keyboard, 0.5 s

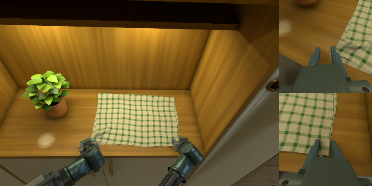R 231 924 453, -1 78 63, 100 0 2, 30. L -224 905 430, -36 70 62, 86 -1 51, 27. Camera 1803, 3 77 63, 100 -4 0

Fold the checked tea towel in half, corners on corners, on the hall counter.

R> d22 f1 s11 k1 L> d2 r8 s4 i2 q1 j2
